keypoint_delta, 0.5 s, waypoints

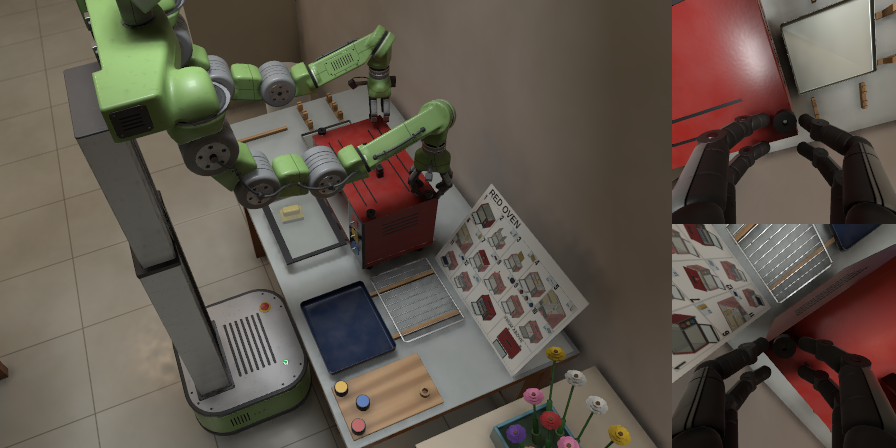R 201 1184 1097, 0 100 0, -98 0 20, 32, tips 19 -24 146, 18 24 146, -18 24 146, -18 -24 146. L 79 1183 1415, 0 100 0, -6 0 100, 31, tips 19 23 146, 18 -24 146, -18 -24 146, -18 24 146. Base. Camera 1442, -3 77 64, 100 5 0

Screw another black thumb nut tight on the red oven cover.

R482500493478500549523500452t500500500i500500500m500500500r500500500 L489499514450500472548501532t500500500i500499500m500500500r500500500 B500500500
